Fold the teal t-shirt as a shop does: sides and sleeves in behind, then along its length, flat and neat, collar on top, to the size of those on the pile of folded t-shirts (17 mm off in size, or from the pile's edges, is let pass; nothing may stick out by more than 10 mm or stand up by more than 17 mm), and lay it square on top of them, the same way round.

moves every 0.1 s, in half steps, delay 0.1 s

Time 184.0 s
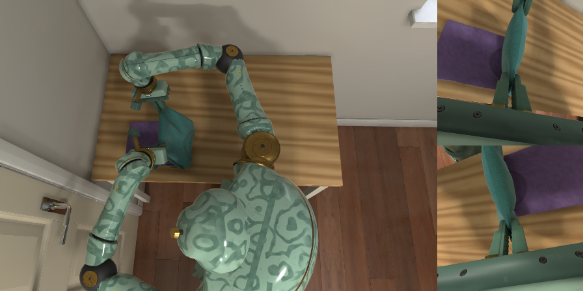C572 R442755366520596479402521501007e500718393 L444756333518580557598480498007e415724233

R473512501500500497500 L473514501500500494500
R473514501502500496500 L473514501
R473516498500500494500 L475516499500500497500
R472518499 L472520499500500494500
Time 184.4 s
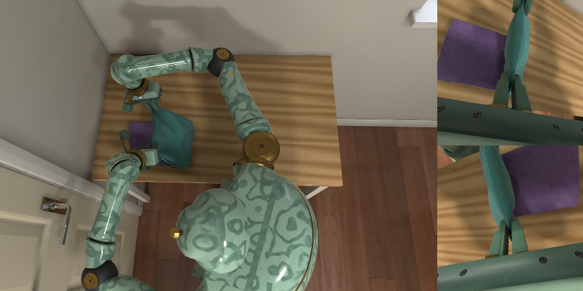C572 R436758366523595479403524501007e493719390 L437759333520580557597477498007e414728232

R472522499499500496500 L469522499500498494500
R470524500500500494500 L469524499500498494500
R472526499502500496500 L472524499500500494500
R472524499502500496500 L472524499500500494500
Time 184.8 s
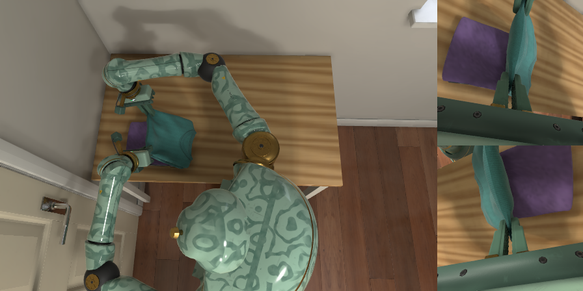C572 R429763366527594479404528501007e486721387 L431764333523579557596473498007e415732231

R477520499 L477520499
R483516499500500497500 L483518499500500497500
R490510498 L492510500
L497502500
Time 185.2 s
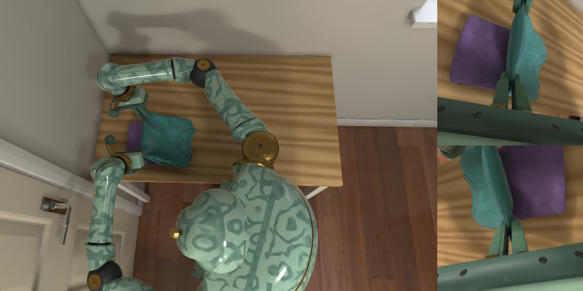C572 R424768366530593479405531501007e480723383 L426769333526578557595470498007e415736231

hold
hold
hold
hold
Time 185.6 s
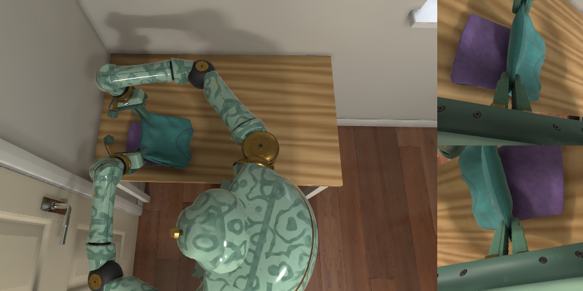C572 R424769366530593479405531501007e479724383 L425769334526578557595470498007e415736231

hold
R500496500
hold
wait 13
R494506500500500497500 L494506500500500497500
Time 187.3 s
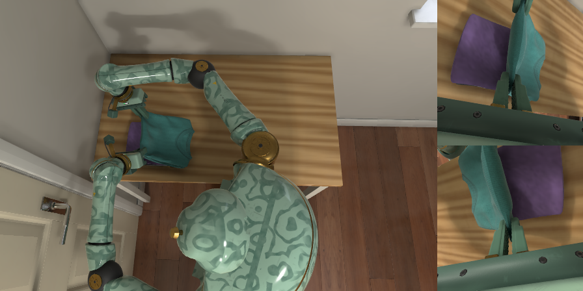C572 R424768366530593479405531501007e479724383 L425769334526578557595470498007e415736231

R487512501 L486512500
R482518501500500497500 L480518499500500497500
R479520501500500497500 L479520501499500496500
R477522499502500496500 L479520501500500494500
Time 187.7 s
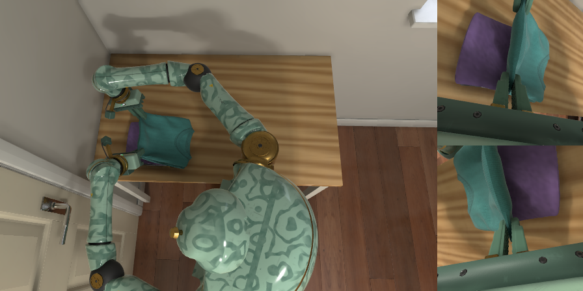C572 R420771366532592479405533501007e476725381 L422772334528578557595468498007e416738231

R476522501502500496500 L476522501
R477520499500500497500 L477522499500500497500
R480518499500500497500 L480520499500500497500
R482518501 L483518499500498497500
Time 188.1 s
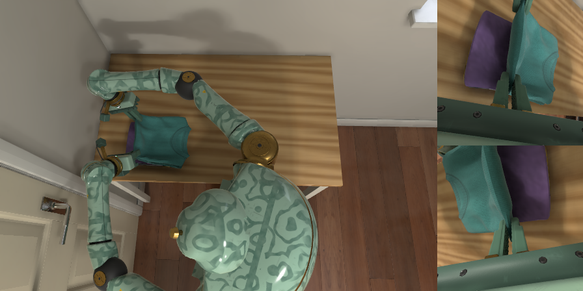C572 R415776366535591479407536501007e469727375 L417777334530577557594465498007e417741233

R483516499501500499500 L483518499
R483516499 L483516499500500497500
R484516501501500499500 L486516500
R486516500 L486514500
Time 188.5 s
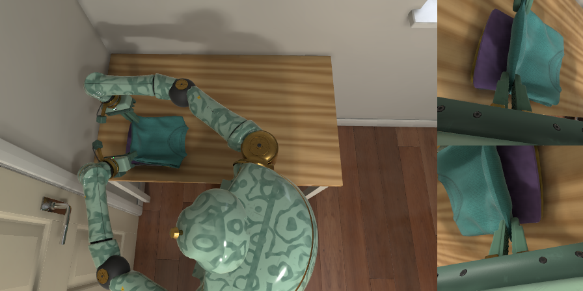C572 R411780366536591479407537501007e464729369 L413781334532576557593463498007e418743234

R486514500499500499500 L486514500
R487512498499500499500 L489514500
R490510498 L490512498500500497500
R493508498 L492508500
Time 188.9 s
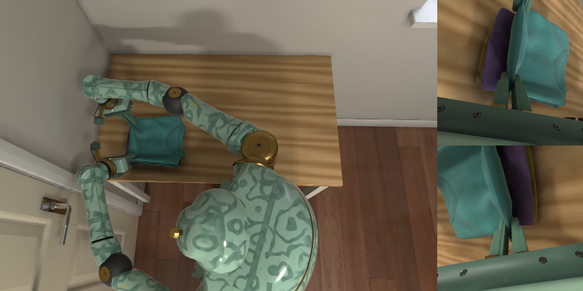C572 R408783366537590479408538501007e459730363 L410784334532576557593463498007e419744236

R494506500 L494506500
hold
hold
hold
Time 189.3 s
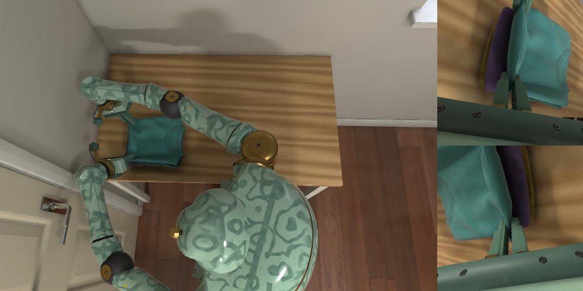C572 R407785366537590479408538501007e457731359 L409786334533576557592462498007e420745237

hold
R500500500 L499500499
R497500500 L497500500
R496500498 L497500500
R496500498 L497500500
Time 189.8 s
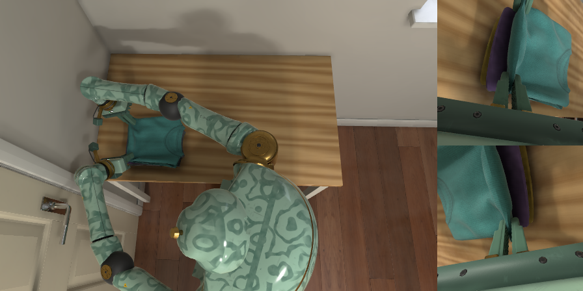C572 R407785366537590479408538501007e456731359 L408786334533576557592462498007e420745237

L497500500
R499500499500500500505 L497500500500500500506
R500498500 L500498500
R500496500500500500513 L500496500499500501513
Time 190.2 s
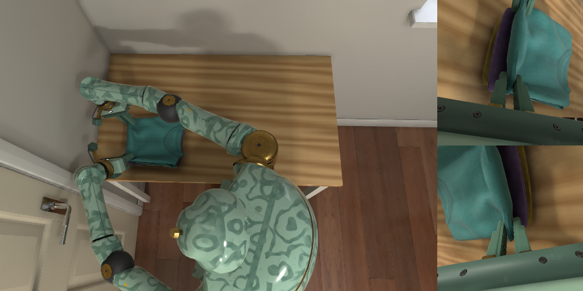C572 R406785366537590479408538501012e455731356 L408786334533576557592462498013e420744237

R500496500501500501500 L501494499500500503500
R500494500501500501517 L501494499501500501517
R500494500 L501494499501500501500
R501492499500500503518 L500492500500500503518
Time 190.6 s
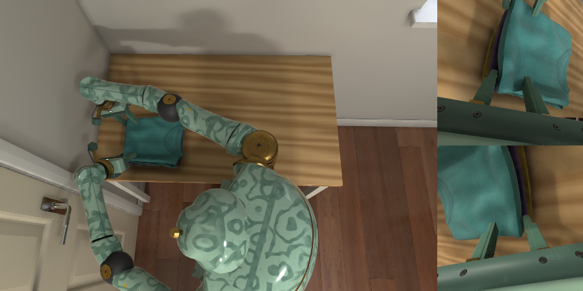C572 R406784366537591479407538501042e455730357 L408785334532576557593463498042e420744237

R501490499 L500490500
R504488502500500503509 L503488500500500503510
R501486499500500503500 L503486500500500503500
R503486497498500504503 L501486499500500506500
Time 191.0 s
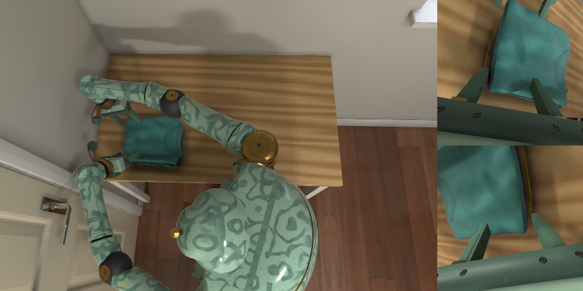C572 R406782366535591479407536501070e457730360 L408783334530577557594465498070e419743236

R504482499500500506500 L504482499500500506500
R506478500500500508500 L504478499501500507504
R506474500500500508500 L506474500501500510500
R507472499500500511500 L507472499500500511500
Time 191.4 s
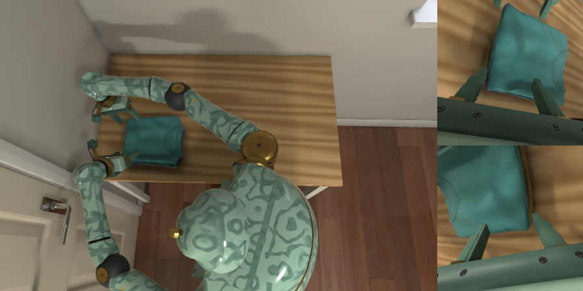C572 R407778366530593479405531501073e461729366 L408779334526578557595469498074e418741235

R507472499500500511500 L507472499500500511500
R508472500500500511503 L508472500501500510500
R507476499500500508500 L508476500500500508500
R506482497500500506500 L504480499498500507500
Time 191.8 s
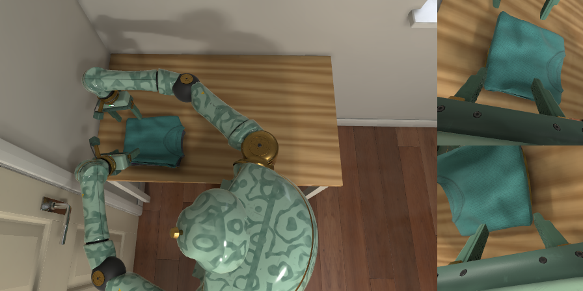C572 R408773366522595479403523501076e467727373 L410774334520580557597477498074e417738233

R504490499 L501488499
R501496499499500501500 L501496499501500501500
hold
hold
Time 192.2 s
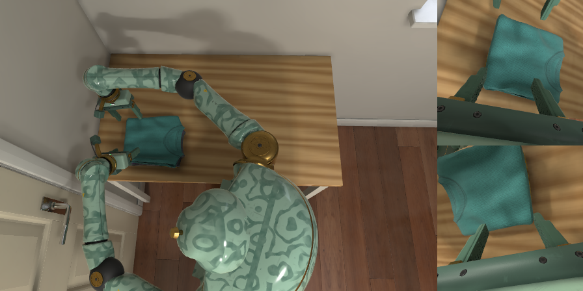C572 R409771366520596479402521501076e469726375 L410772334518580557598480498074e416736233

R510500507497502503497 L509500492501500501500
R518500516491504505493 L516500485504500504494e488502473
R523502522487504507500 L523502478505500506500e487504463
R526502525484504507496 L525504474505500506497
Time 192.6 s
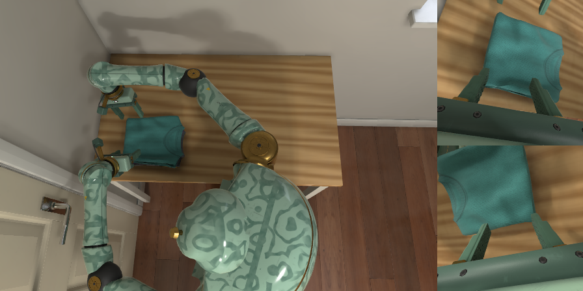C572 R411771368518595475402519502069e472727377 L412772332516579559598482498068e415737230

R530504526481504506500 L528506471508500506500
R533506527481504506497 L532508470508500506496
R533508527480504508500 L533508471507500507500
R535508525480504508500 L532508473507502507500
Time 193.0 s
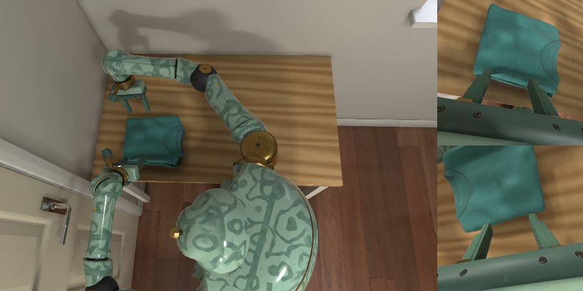C572 R417772374512592462401514502062e480730383 L419774326512577563599486497061e413740220

R533508524483504508500 L531508474507502507500
R532508519484502507500 L530512477505500506500
R531512515483500505500 L529514481505500506500
R531518515483502505500 L527518482504500504500
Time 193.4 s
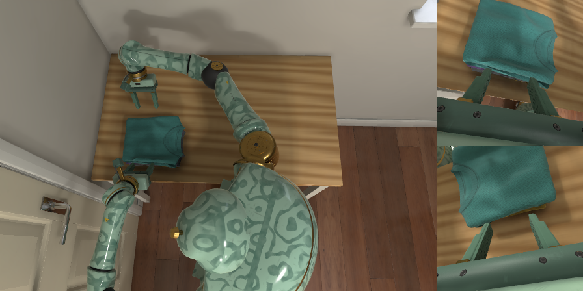C572 R424774379506586450400509503062e489733388 L425776320509574567600492496061e412743213

R531522512484502507500 L529524484503500506500
R532528511483500508500 L530528485503500506500
R532530511481500506500 L529532487503500506500
R529532511483502505500 L526532487503500506500
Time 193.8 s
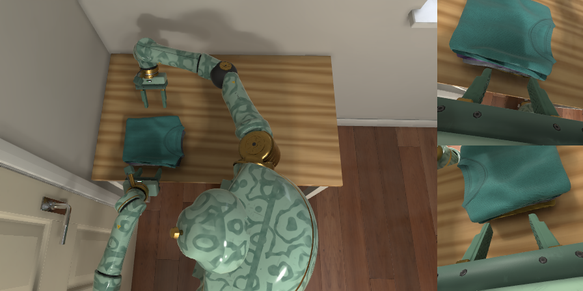C572 R431780382502579439400504502062e497737390 L431781317506572569600496496061e413747210

R528532509486502505500 L524532488504500504500
R525530506489500505500 L523530489504500504500
R520524503490500504500 L519526491
R515520505493500501500 L514520495500500503500
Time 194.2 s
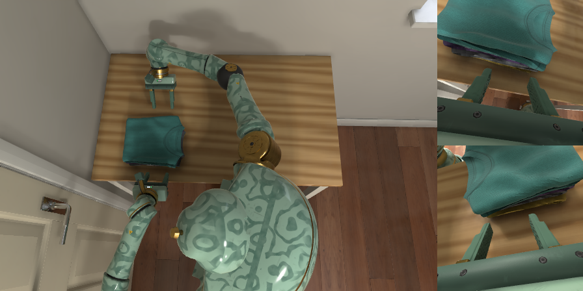C572 R436787384498573431400500503062e502741391 L436788315503571571600500496061e416754207

R508510503 L509510497
L504502499
R501498499500500500500
hold
R501500499
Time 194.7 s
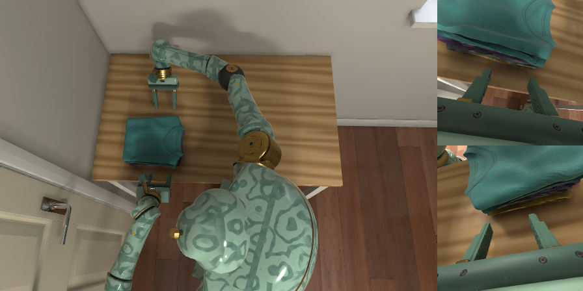C572 R437789384498571430400500503062e503743391 L438790314502571571600500496061e417756207

R500500494 L500498506
R499500487 L501496510
R501500483 L501496516
R501500480 L501496518
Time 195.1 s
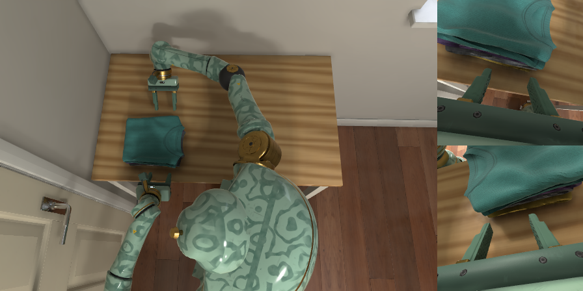C572 R437789383498571430400500503062e503743391 L438790316503571571600500496061e417756208

R501498480 L504494519
R499498482 L502496517
R501500483 L501498516
R500500486 L502498514
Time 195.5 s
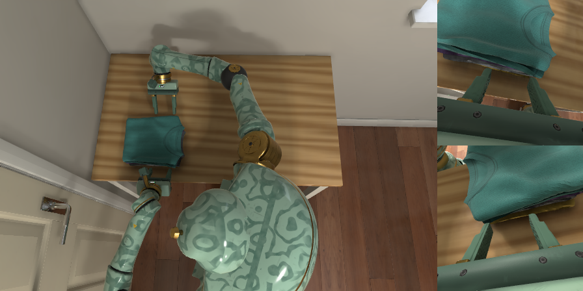C572 R437789379498571430400500503062e505743391 L438789320502571571600500496061e417756212

R502498487 L501498513
R500498486 L501500513
R500500486 L501500513
R500500486 L502500511
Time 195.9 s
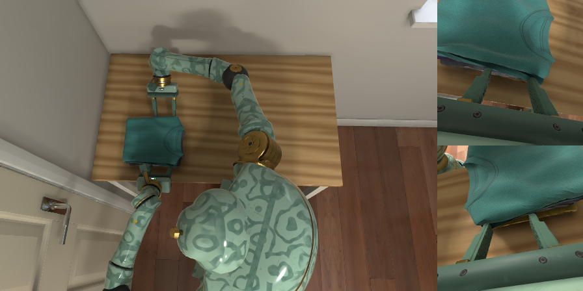C572 R437789376498571430400500503062e506744391 L438789323503571571600500496061e417756215

R500498486499500501497 L502498511
R502498487499500501496 L502498511
R500498489500500500500 L501498510500500500497
R499498490 L500498508
